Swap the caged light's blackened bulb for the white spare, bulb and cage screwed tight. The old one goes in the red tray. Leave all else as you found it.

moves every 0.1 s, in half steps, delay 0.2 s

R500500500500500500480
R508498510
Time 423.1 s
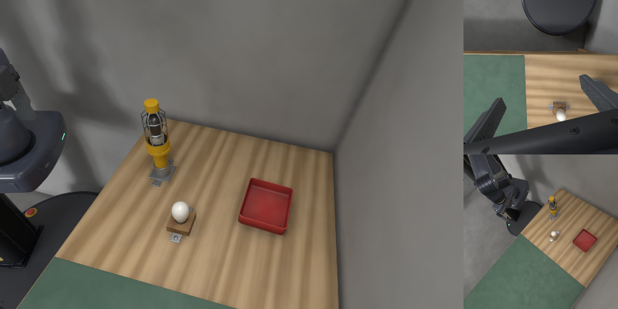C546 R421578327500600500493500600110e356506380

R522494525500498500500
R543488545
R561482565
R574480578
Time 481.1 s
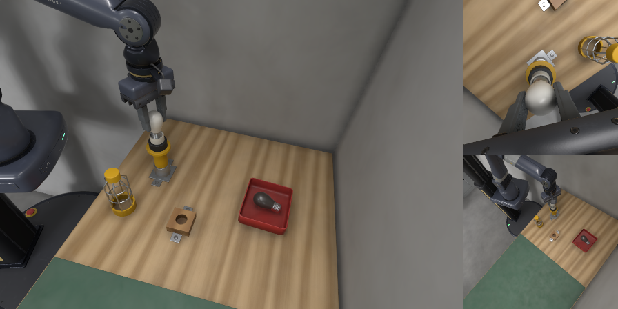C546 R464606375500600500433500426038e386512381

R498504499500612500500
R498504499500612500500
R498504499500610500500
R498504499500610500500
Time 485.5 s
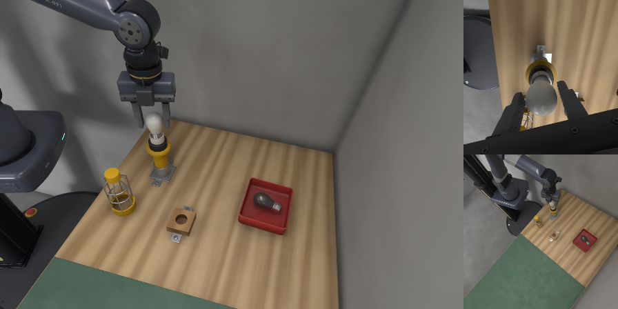C546 R464607375501600500596500527049e386512381

R498500499501390503500
R498500499500390500500
R500498500500390500500
R498498499500392500500
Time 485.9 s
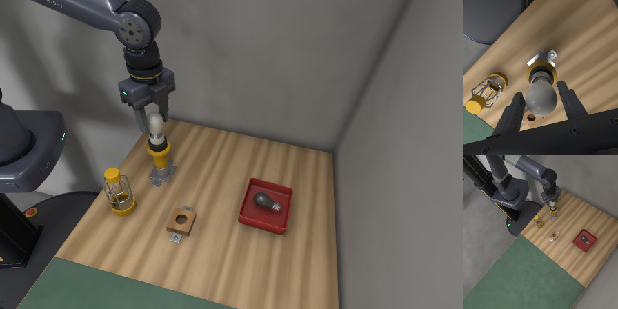C546 R464607375500600500553500585049e387512380

R498500499500390500500
R498500499500390500500
R498498499500390500500
R498498499500390500500
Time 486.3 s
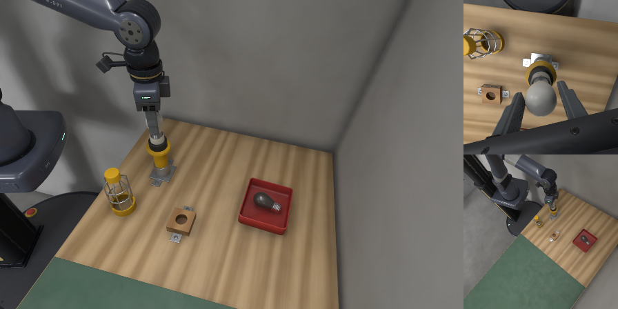C546 R464607375500600500473500596049e386512380

R498498499500390500500
R500500500500390500500
R500500500500392500500
R498500499500390500500
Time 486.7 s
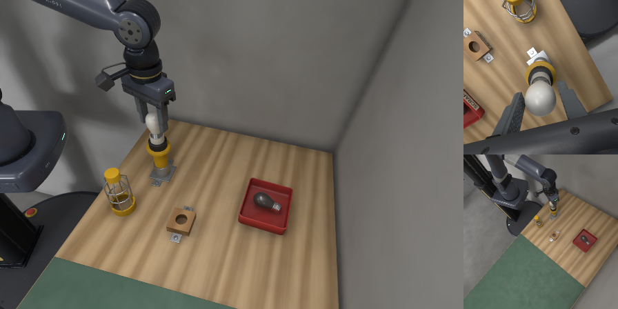C546 R464607375500600500410500544049e386512380

R498498499500390500500
R498498499500390500500
R498498499500390500500
R498500499500390500500
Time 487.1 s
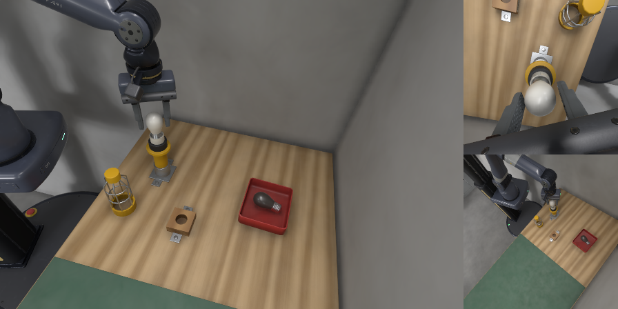C546 R464607375500600500411500455049e386512380

R500500500500400500500
R500500500500418500500
R498498499500444500500
R498498499500476500500
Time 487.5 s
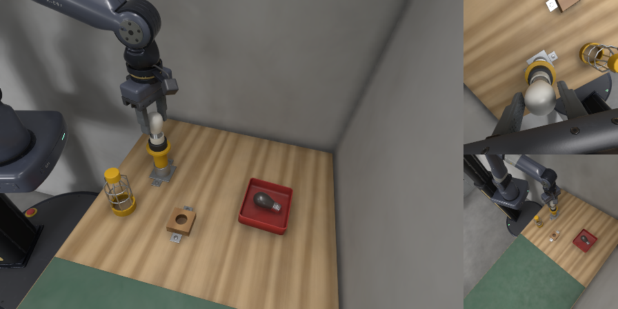C546 R464607375500600500459500409049e387512380

hold
R498500499500500500500
R498500499500500500495
hold
R500498500500500500495
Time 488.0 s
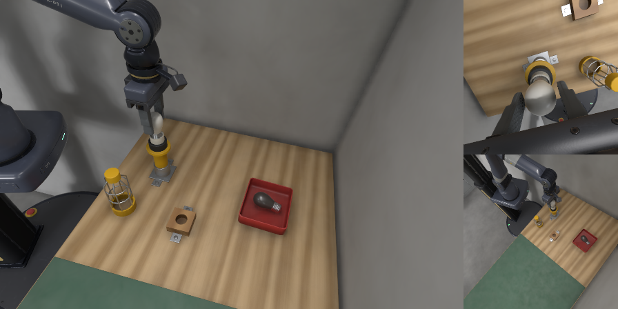C546 R464607375500600500476500403049e387512380

hold
R497500501500500500495
hold
R498500499500500500495
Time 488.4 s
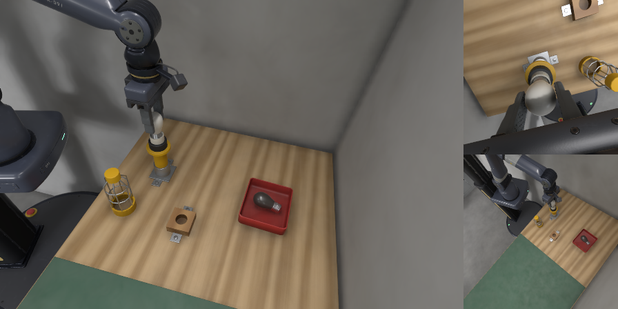C546 R464607375500600500476500403041e387512380

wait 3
R498500499500528500500
R498500499500560500500
R498500499500586500500
R498500499500600500500
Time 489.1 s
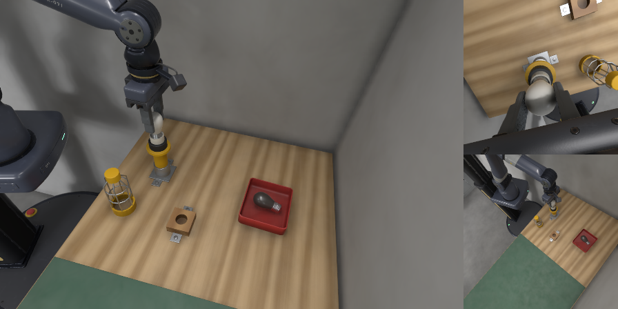C546 R464607375500600500468500405038e387512380

R498500499500606500500
R498500499500610500500
R498500499498610499500
R498500499498612499500
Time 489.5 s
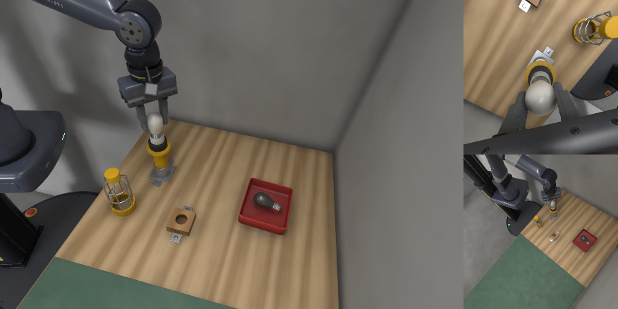C546 R464607375500600500413500450038e387512380

R498500499500610500500
R498500499501610498500
R498500499499610497500
R498500499498608499500
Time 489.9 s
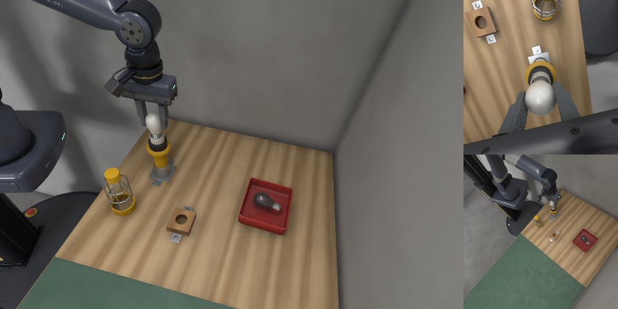C546 R464607375500600500409500541038e387512380

R498500499498610499500
R498500499498612499500
R498500499498610499500
R498500499498610499500
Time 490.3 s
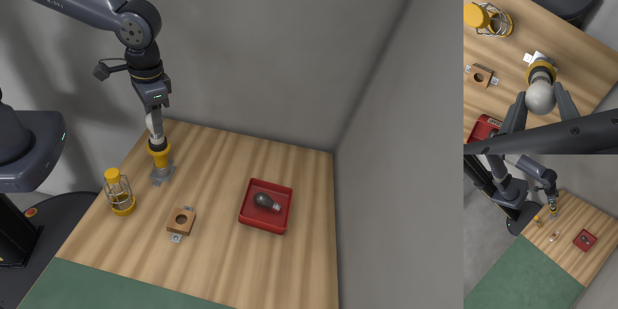C546 R464607375500600500469500595038e387512380

R498500499498608499500
R498500499498610499500
R498500499498610499500
R498500499500610500500
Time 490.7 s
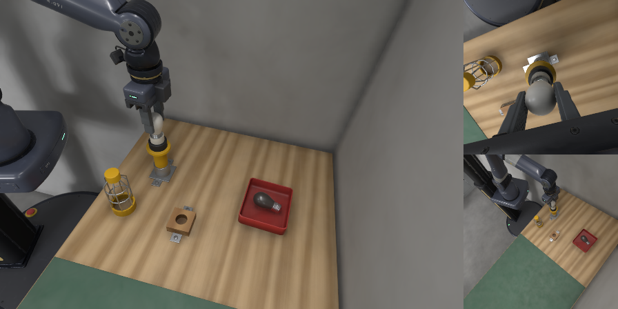C546 R464607375500600500540500592038e387512380

R498500499500610500500
R498500499500610500500
R498500499500610500500
R498500499500610500500
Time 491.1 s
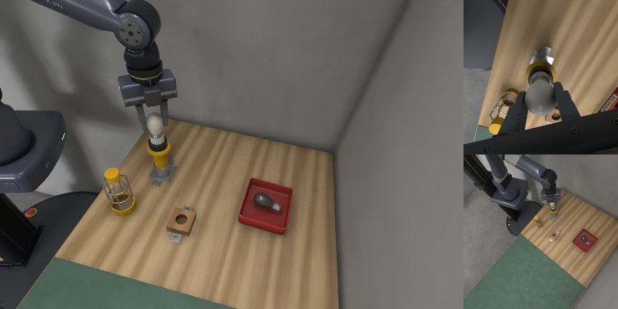C546 R464607375500600500595500532038e387512380

R498500499500610500500
R498500499500610500500
R498500499500610500500
R498500499500606500500
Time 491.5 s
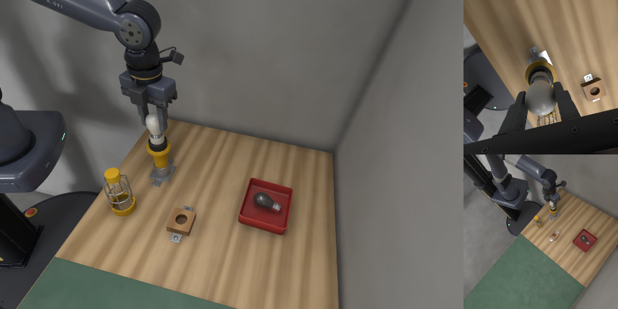C546 R464607375500600500587500451038e387512380

R498500499500592500500
R498500499500572500500
R498500499500540500500
R498500499500514500500
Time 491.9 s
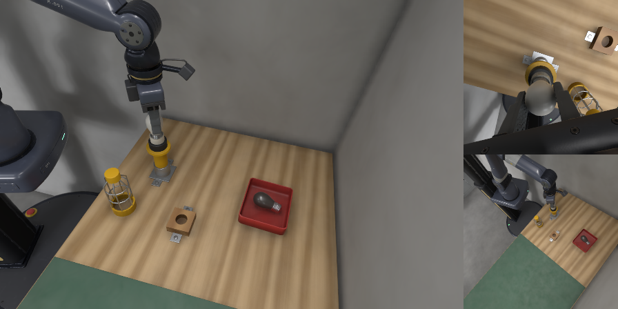C546 R464607375500600500528500404038e387513380

hold
hold
R498500499500500500511
hold
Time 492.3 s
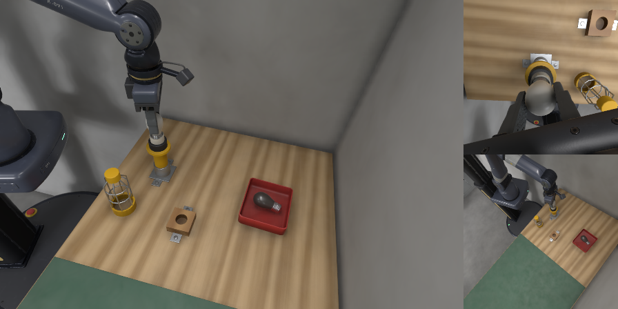C546 R464607375500600500510500401038e387513380

hold
hold
R498498499500494500500
R498498499500470500500
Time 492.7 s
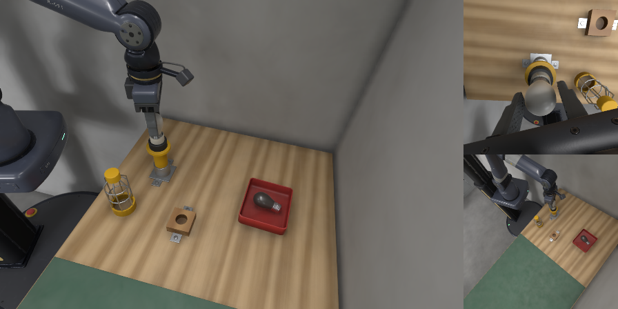C546 R464608375500600500510500401049e387513380

R498498499500444500500
R500500500500418500500
R500500500500400500500
R498498499500392500500
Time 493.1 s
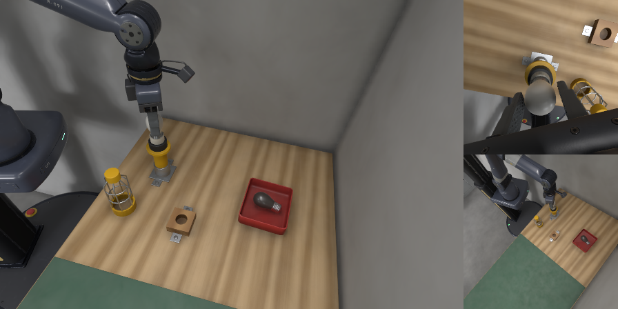C546 R464608375500600500532500405049e387512380

R497498501500392500500
R498500499500392500500
R498500499500390500500
R498498499502392501500
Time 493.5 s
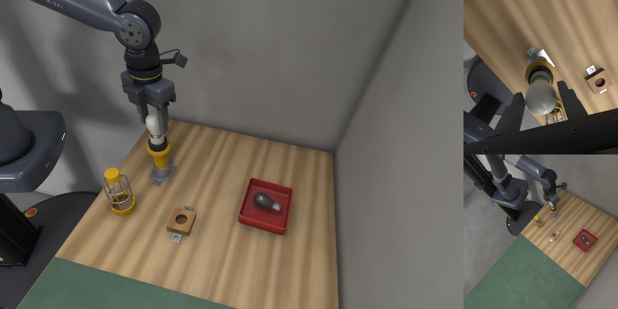C546 R464607375500600500589500455049e387512381

R500498500502392501500
R500500500500392500500
R498500499500392500500
R498498499500392500500
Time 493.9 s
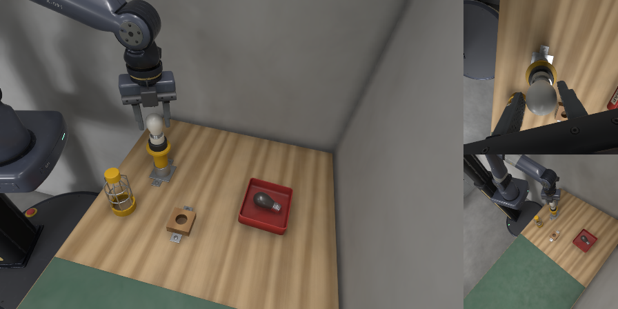C546 R464608375500600500589500545049e387512380

R498498499500390500500
R498500499500390500500
R500500500500392500500
R500500500500390500500
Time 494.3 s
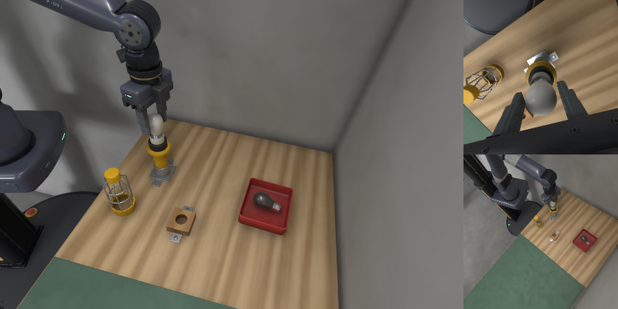C546 R464607375500600500537500593049e387512380

R498498499500390500500
R498498499500392500500
R498500499500396500500
R498500499500408500500
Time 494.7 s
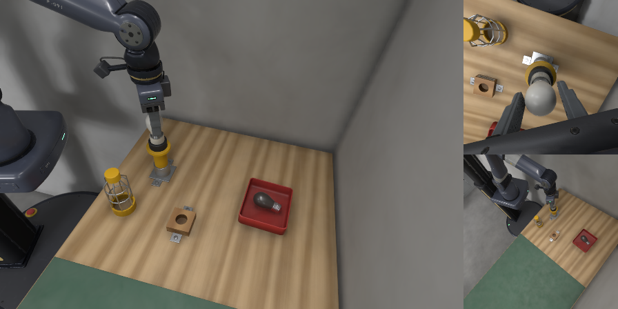C546 R464607375500600500448500585049e387512380

R498500499500430500500
R500498500500460500500
hold
hold
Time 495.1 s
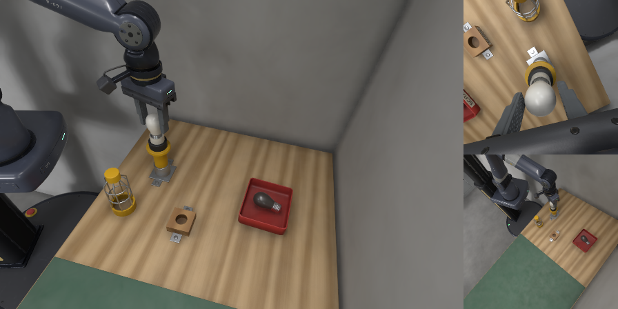C546 R464608375500600500408500540049e387512380

R498500499500500500495
hold
R498500499500500500495
R498498499500500500495
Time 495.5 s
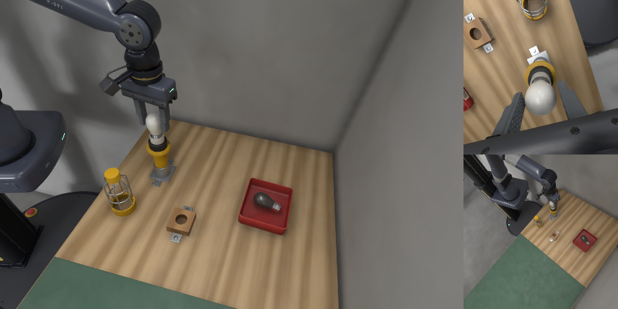C546 R464608375500600500407500537047e387512380

R498498499500500500495
R498498499500500500495
hold
R498498499500500500495
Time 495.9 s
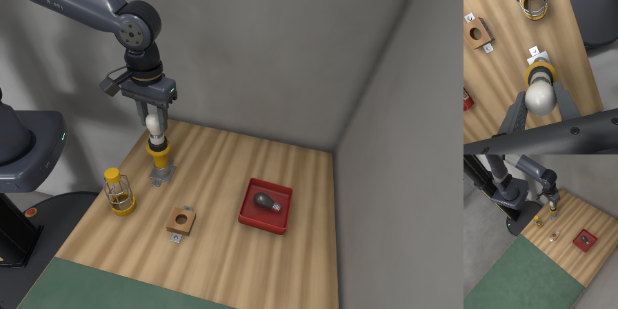C546 R464608375500600500407500537039e387513380

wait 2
R497498501500528500500
R497498501500558500500
R498498499500580500500
R498498499500596500500
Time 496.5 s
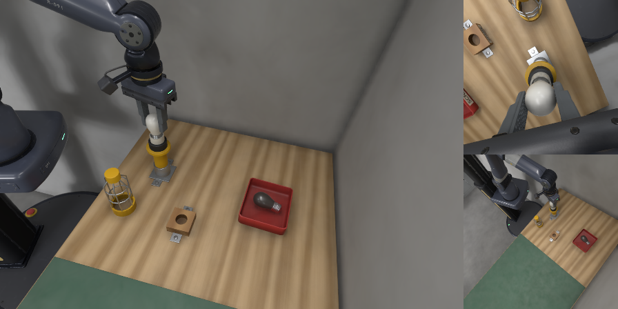C546 R464608375500600500414500550038e387513380

R498498499500604500500
R498498499498604499500
R498498499498604499500
R498498499500604500500
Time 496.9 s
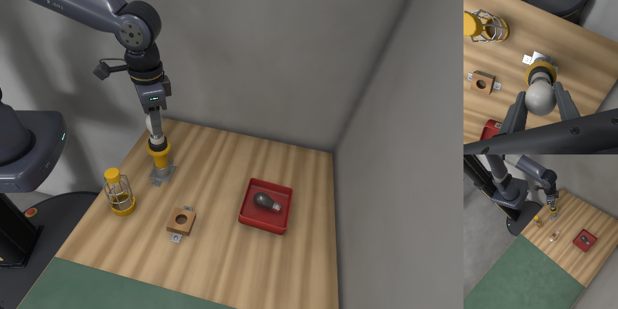C546 R464608375500600500478500598038e387513380

R498498499500606500500
R498498499498606499500
R498498499498604499500
R498498499500604500500
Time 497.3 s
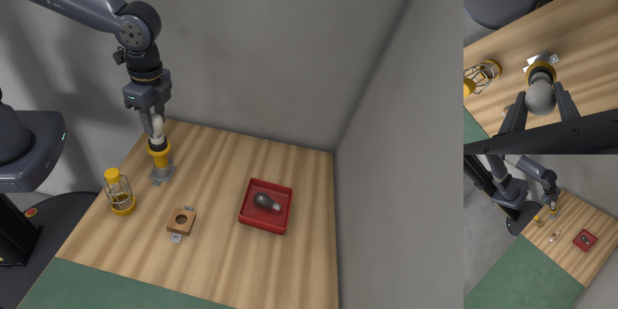C546 R464608375500600500546500589038e387513380

R498498499500604500500
R498498499500604500500
R498498499500604500500
R498498499500604500500
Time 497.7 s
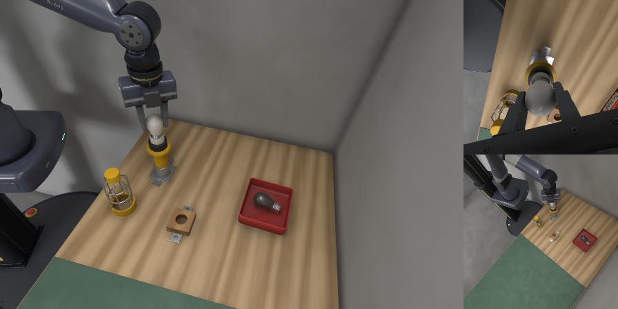C546 R464608375500600500596500530038e387513380

R498498499500606500500
R498498499500604500500
R498498499500604500500
R498498499500602500500
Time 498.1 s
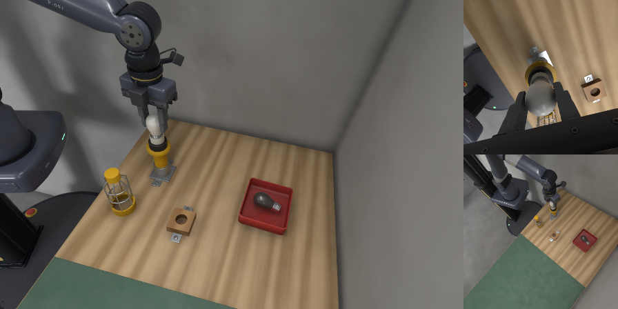C546 R464608375500600500588500452038e387513380

R497498498500590500500
R497498498500574500500
R498498499500558500500
R500498500500544500500
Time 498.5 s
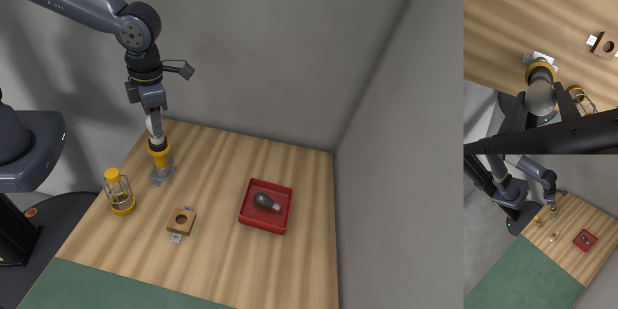C546 R464608375500600500536500407039e387513380

R500500500500526500500
hold
hold
hold
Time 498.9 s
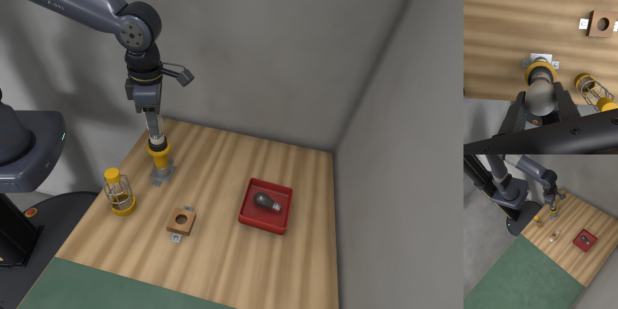C546 R464608375500600500512500401038e387513380

hold
R498500499500502500518
hold
hold
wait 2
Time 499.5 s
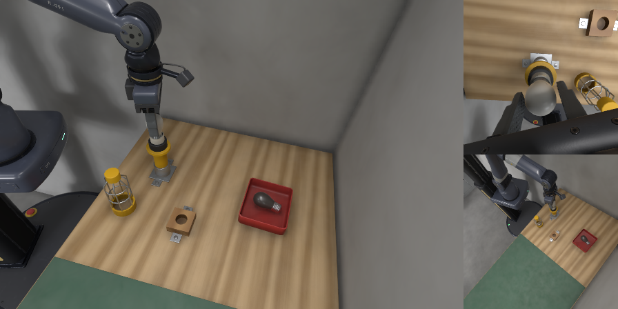C546 R464608375500600500511500401056e387513380

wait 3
R498480499500494500510
R498462499500486500500
R498456499500462500500
R498460496500436500500
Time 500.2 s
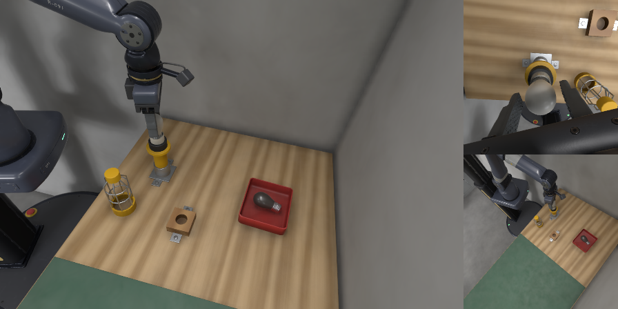C546 R464607375500600500513500401060e387512380

R489474484500418500500
R480490471500412500500
R474500463500408500500
R471506459500408500500
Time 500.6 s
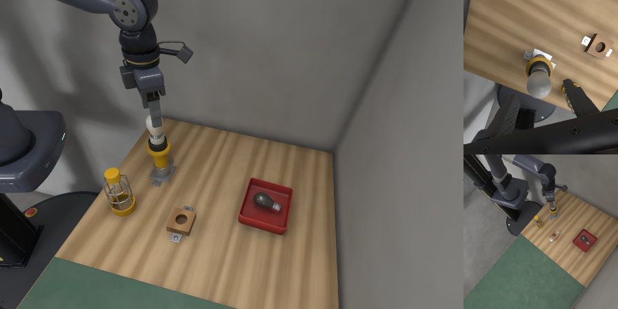C546 R462599373500600500560500420066e382511380

R472510457500410500500
R472512457500410500500
R471512459500408500500
R471512459500408500500
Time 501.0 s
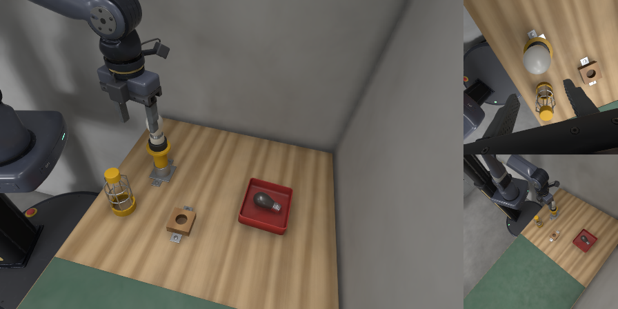C546 R457600365500600500595500468066e379510378

R471514459499410502500
R474516458499412502500
R473516460500424500500
R473518460500438500500
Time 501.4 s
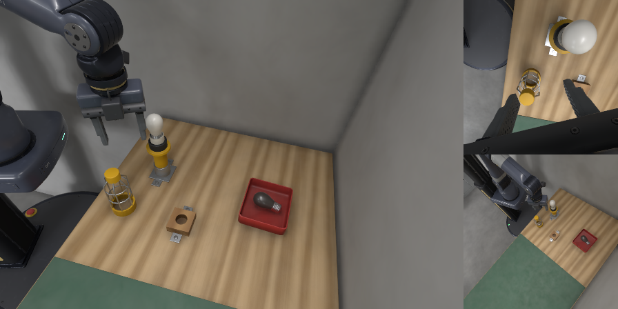C546 R450603355500600500590500543066e376509376

R478520468500464500500
R482522475499486502500
R489512487
R496504495
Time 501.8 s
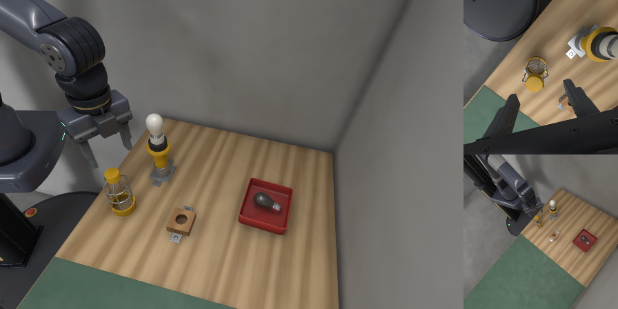C546 R445608347500600500567500574066e376509374

hold
hold
R500514500500500500486
R498530499
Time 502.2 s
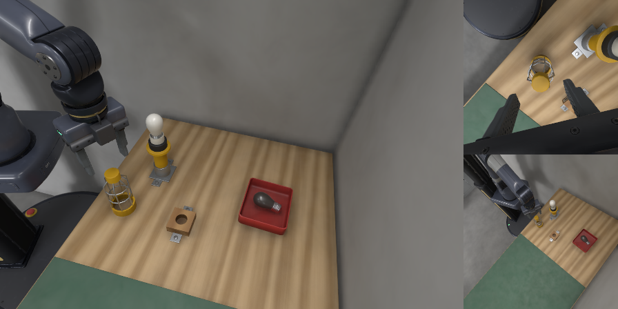C546 R445609346500600500567500574066e376509374

R498540499
R498542499
R500538500
R500526500
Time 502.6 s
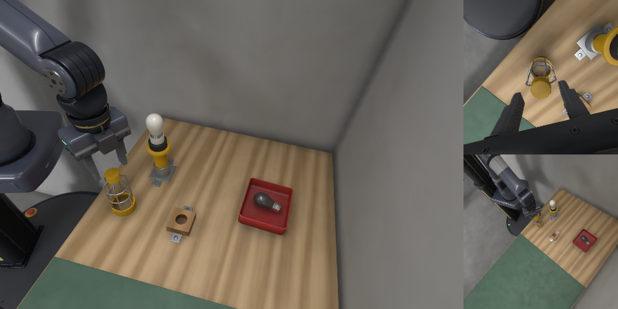C546 R445616345500600500567500574052e378510372

R500512500
hold
hold
R498500499501500498460
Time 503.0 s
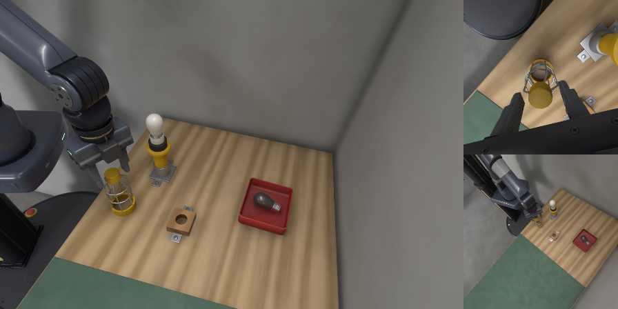C546 R445621345500600500567500574052e382511371

R498500499501500498460
R500498500500500500460
R500498500500500500462
hold
hold
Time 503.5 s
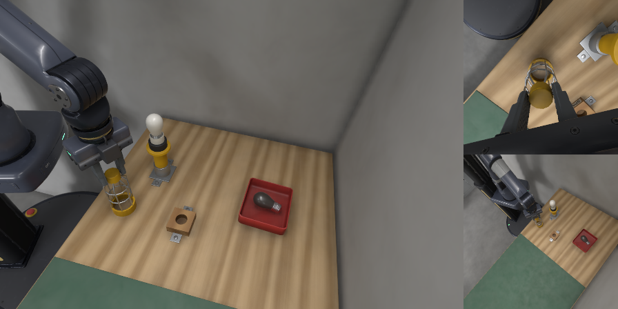C546 R445621345500600500567500574031e381511371

hold
hold
R500478500
R500456500500494500500
R499442502500476500500
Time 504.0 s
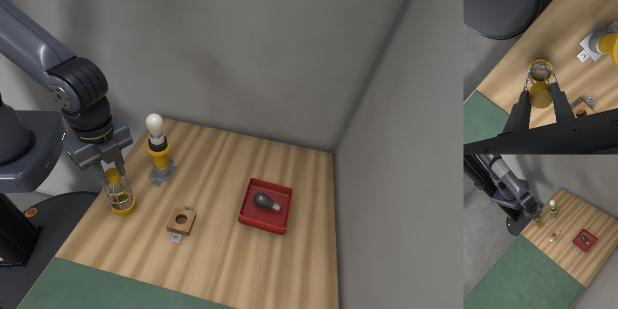C546 R445619345500600500567500574030e380511371

R499436502500456500500
R502432504500434500500
R503432507500416500500
R505432510500406500500
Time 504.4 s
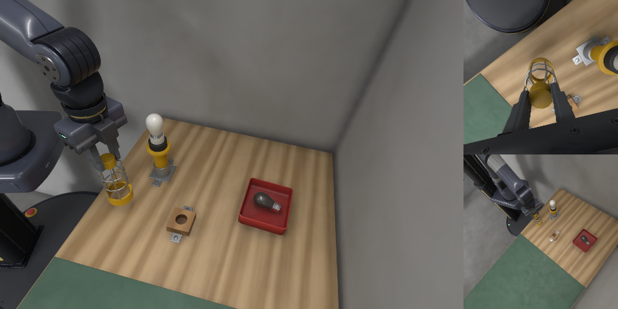C546 R445606346501600500540500592030e374509374

R507434511499404502500
R511434513500400500500
R511436516500400500500
R514436520500402500500
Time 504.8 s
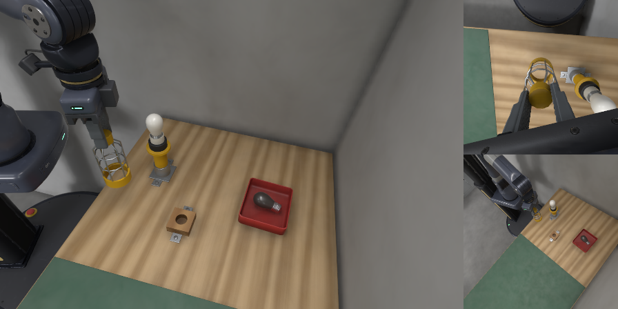C546 R446592348500600500477500597030e371508376

R516436524500400500500
R517440527500398500500
R518442528500398500500
R521444531500396500500
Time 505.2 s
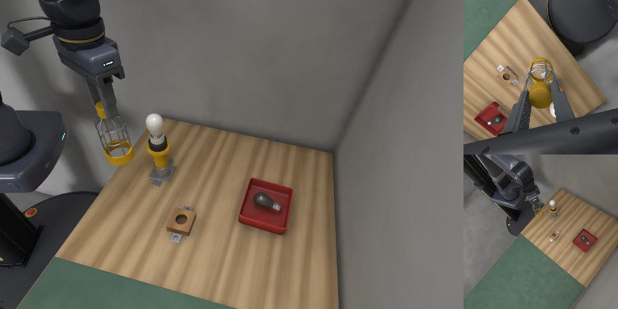C546 R449579353500600500417500555030e369507378

R523448535500396500500
R525452539500394500500
R528458543502394501500
R530468547502394501500
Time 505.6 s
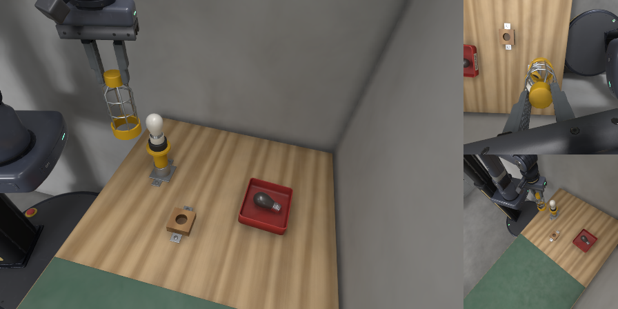C546 R455565362500600500405500470030e371508379

R531480549500396500500
R527498544500406500500
R521516534500422500500
R514528520501450498500
